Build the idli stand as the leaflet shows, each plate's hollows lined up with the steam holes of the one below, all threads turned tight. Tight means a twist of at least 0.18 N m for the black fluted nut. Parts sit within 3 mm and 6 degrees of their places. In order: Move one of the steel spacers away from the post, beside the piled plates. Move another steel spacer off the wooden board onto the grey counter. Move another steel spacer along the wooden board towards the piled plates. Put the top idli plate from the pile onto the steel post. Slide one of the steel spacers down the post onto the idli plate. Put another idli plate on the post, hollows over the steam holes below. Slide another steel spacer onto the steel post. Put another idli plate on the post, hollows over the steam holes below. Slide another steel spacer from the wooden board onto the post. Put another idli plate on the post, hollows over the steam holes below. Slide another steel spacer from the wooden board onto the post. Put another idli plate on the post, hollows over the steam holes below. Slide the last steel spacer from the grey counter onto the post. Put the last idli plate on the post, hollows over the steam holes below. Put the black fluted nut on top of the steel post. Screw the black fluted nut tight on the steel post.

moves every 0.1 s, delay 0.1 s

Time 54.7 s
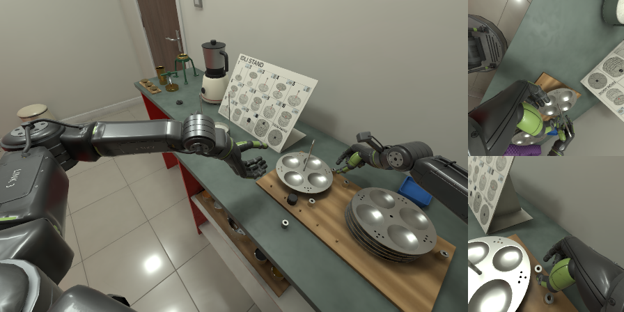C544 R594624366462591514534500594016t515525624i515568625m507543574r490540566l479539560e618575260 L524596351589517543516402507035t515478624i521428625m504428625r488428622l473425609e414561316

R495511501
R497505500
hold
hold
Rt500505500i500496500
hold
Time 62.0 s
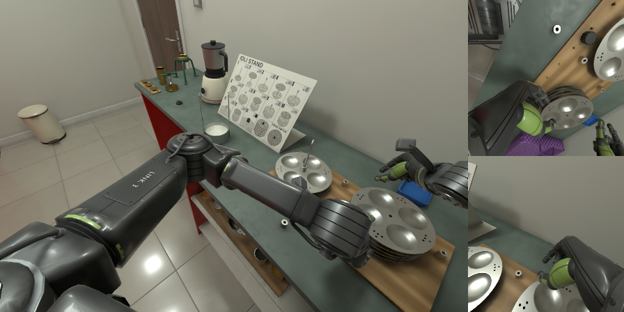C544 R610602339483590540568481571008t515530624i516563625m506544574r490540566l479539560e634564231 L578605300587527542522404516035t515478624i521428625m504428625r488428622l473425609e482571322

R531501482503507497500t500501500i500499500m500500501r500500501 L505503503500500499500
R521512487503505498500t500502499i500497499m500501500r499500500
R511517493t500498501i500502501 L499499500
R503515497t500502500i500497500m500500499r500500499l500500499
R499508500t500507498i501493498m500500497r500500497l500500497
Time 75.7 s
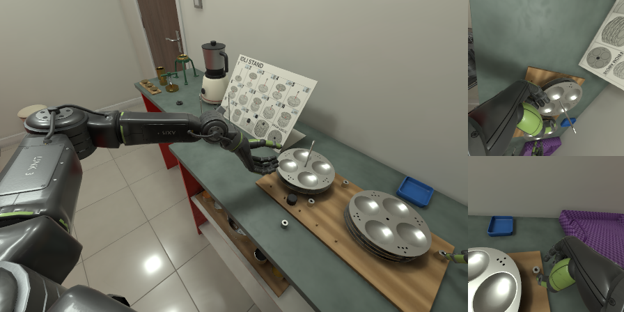C544 R636620292492591540598500518017t515525624i515569625m506544575r490540566l479539559e636558196 L535599358599514510514401500035t514478624i521428625m504428625r488428622l472426610e423556322

L499489508499509503500
R499498499 L499493504499505502500
L499496501499502501500
hold
hold
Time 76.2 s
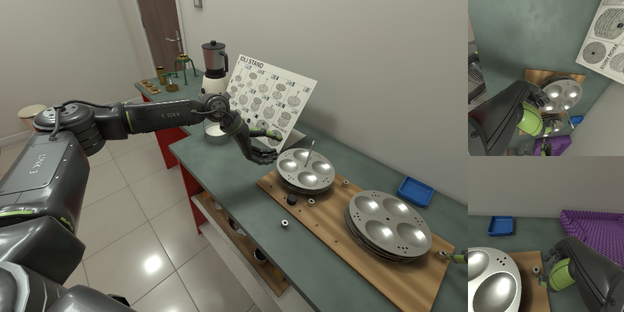C544 R636620292492591540598500518017t515525624i515569625m506544575r490540566l479539559e636558196 L535596360598518501518402500036t514478624i521428625m504428625r488428622l472426610e426556323

R498505502
R498512504
R498515506
R498515506500500499500
R498513505
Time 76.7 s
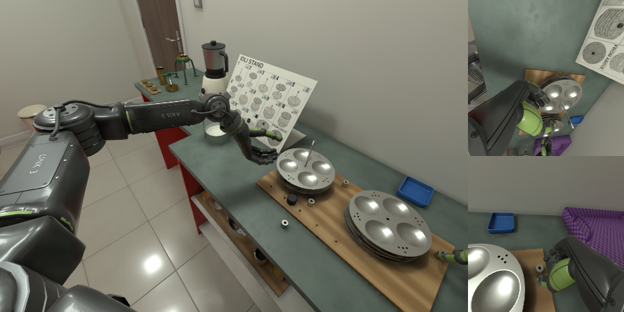C544 R636625294493591540598500518017t515525624i515569625m506544575r490540566l479539559e636560199 L535596360598518501518402500035t514478624i521428625m504428625r488428622l472426610e426556323

R498510504e502502509 L499499499
R498505502
hold
R499499499
Rt500505500i500495500
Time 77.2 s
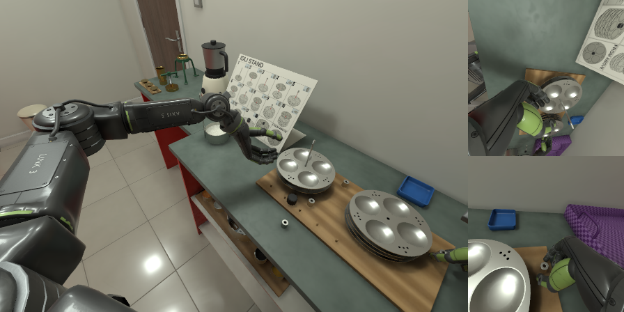C544 R636629296493591540598499518017t515525624i515569625m506544575r490540566l479539559e637561202 L535595360598518501518402500035t514478624i521428625m504428625r488428622l472426610e426555323

hold
Rt500505500i500495500
Rt500504500i501495500
Rt500503500i501495500
Rt500504500i501495500
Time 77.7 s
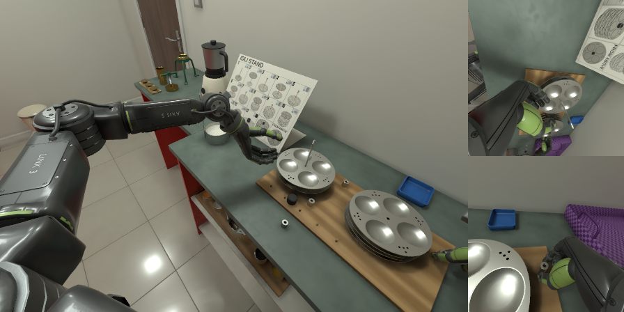C544 R636629296493591540598499518007t515531624i516562626m506544575r490540566l479539559e637561202 L535595360598518501518402500035t514478624i521428625m504428625r488428622l472426610e426555323

Rt500501499i500498499
Rt500506498i500494498m500500498r500500498l500500499
Rt501510497i501490497m500500497r500500497l501500497
Rt501511497i502490497m500500497r500500497
R499497499t501511497i502489496m500500497r500500497l501501497
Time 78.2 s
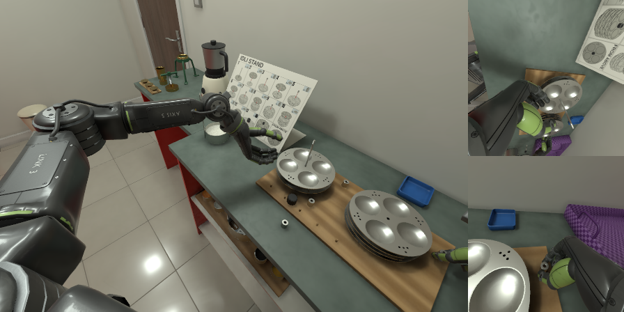C544 R636629296493591540598499518005t515532624i516560625m507544572r490540564l479539557e637561202 L535595360598518501518402500035t514478624i521428625m504428625r488428622l472426610e426555323

R500490499t501511497m500500497r500500497
R499482499m500500497r500500497l500500498
R495473503t501512497i501490497m500500497r500500497l500500498
R490467508500499500500
R483463514500498500500m500500497r500501497l500501498
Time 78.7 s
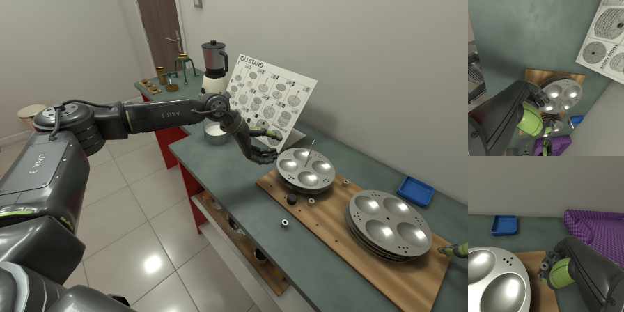C544 R635620297493591540598499518005t515532624i516560625m507544568r490540560l479540554e636560201 L535595360598518501518402500035t514478624i521428625m504428625r488428622l472426610e426555323

R478460518500498500500
R475460521500497500500m500500497l500501498
R474461522500497500500t501510497m500500497r500501499
R471467525500498500500
R467474529500498500500e498497546
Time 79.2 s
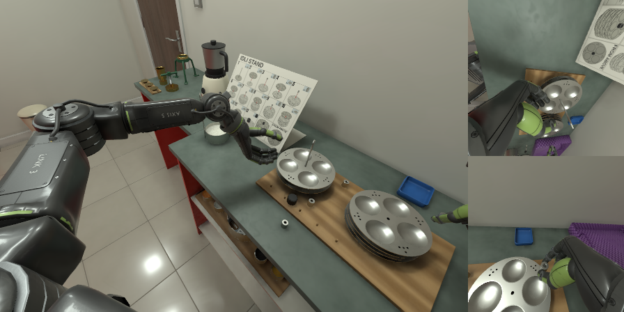C544 R621598309491591540597500523005t515533624i516560625m507544563r490542557l478541551e637559216 L535595360598518501518402500036t514478624i521428625m504428625r488428622l472426610e426555323

R464481531500497500500m500501499r499501499e494497550
R462486532500497500500e491498550
R462488532500498500500e487498551
R462488532501498500500e484495549
R462488532501497500500
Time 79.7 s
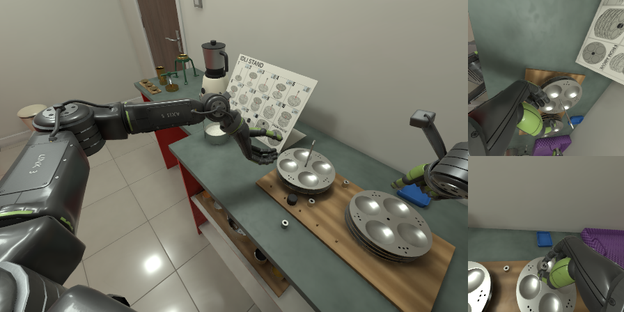C544 R601591326489591539596500527005t515533624i516560625m507545562r490542556l478541551e632556242 L535595360598518501518402500035t514478624i521428625m504428625r488428622l472426610e426555323

R462487532500497500500
R462487533500497500500
R462488533
R463491532501498500500
R464494531501497500500e470495535
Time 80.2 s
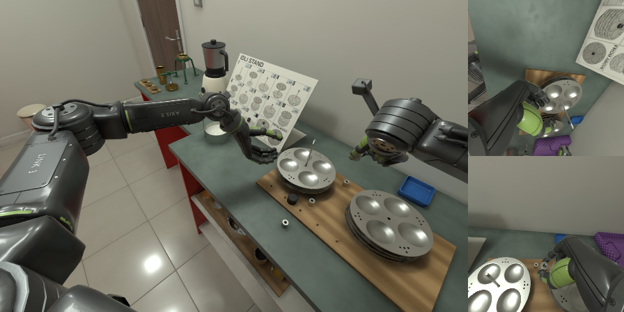C544 R582585342488591538595500531005t515533624i516560625m507545562r490542556l478541551e621554261 L535595360598518501518402500035t514478624i521428625m504428625r488428622l472426610e426555322

R468496527e472495528
R473498522501498500500e475496522
R481500516
R488499510
R494498504
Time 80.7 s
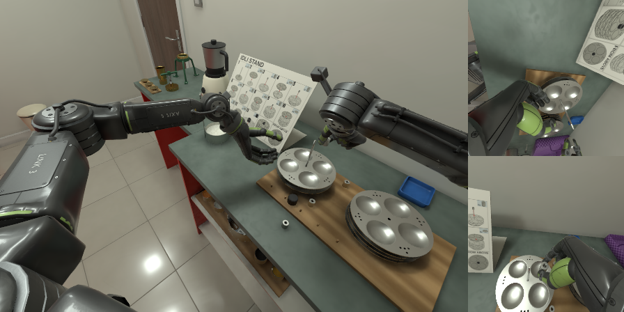C544 R567584355487591538594499535005t515533624i516560625m507545562r490542556l478541551e606553276 L535595360598518501518402500036t514478624i521428625m504428625r488428622l472426610e426555322

hold
R501499499
hold
R500499500
R497499506
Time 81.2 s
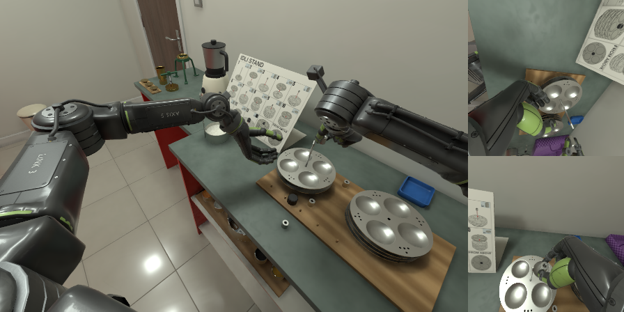C544 R567584356486591539594499535005t515533624i516560625m507545562r490542556l478541551e605553277 L535595360598518501518402500035t514478624i521428625m504428625r488428622l472426610e426555322

R495500513
R495504513
R497508508
R499509503500500500500
R500507499
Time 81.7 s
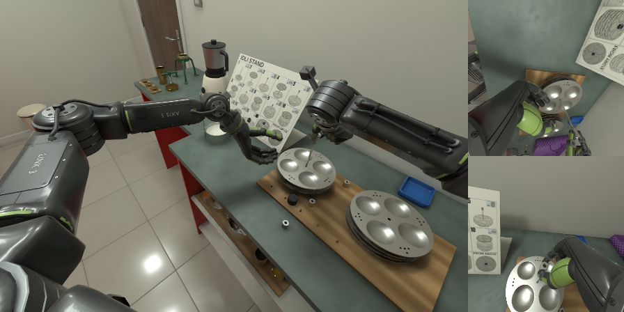C544 R564588361486591538594499535005t515533624i516560625m507545562r490542556l478541551e601554279 L535595360598518501518402500035t514478624i521428625m504428625r488428622l472426610e426555322

R501504498
hold
hold
hold
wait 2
R502499498
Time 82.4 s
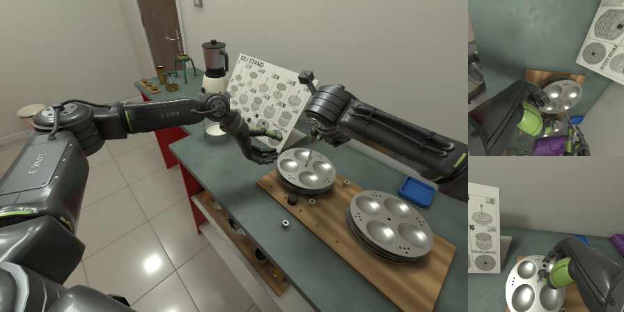C544 R564589361486591538594499535005t515533624i516560625m507545562r490542556l478541551e601555279 L535595360598518501518402500035t514478624i521428625m504428625r488428622l472426610e426555322

hold
hold
hold
R501506498
R501515498
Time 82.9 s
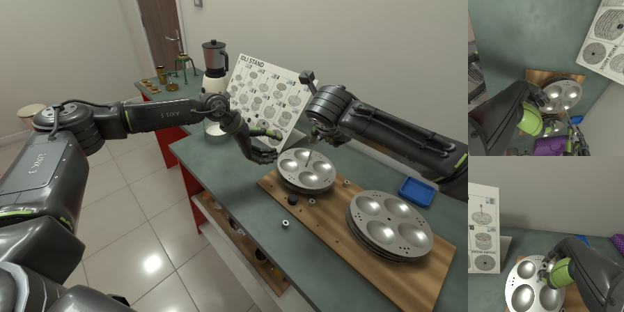C544 R565589361486591539594499535005t516532624i516560625m507545562r490542556l478541551e601555279 L535595360598518501518402500035t514478624i521428625m504428625r488428622l472426610e426555322

R501523498
R501527498e500513499
R501530498e500512499
R501530498
R501528498
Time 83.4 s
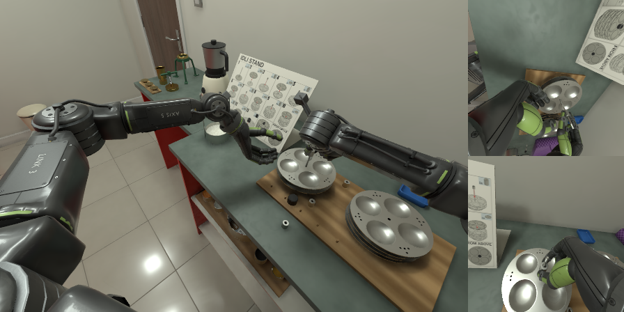C544 R565603361486591538594499535006t516532624i516559625m507545562r490542556l478541551e601561279 L535595360598518501518402500035t514478624i521428625m504428625r488428622l472426610e426555322

R501523499
R501518498
R501511498t499509498i501492498
R501505498t500503499i501497499
Rt500499500i500501500
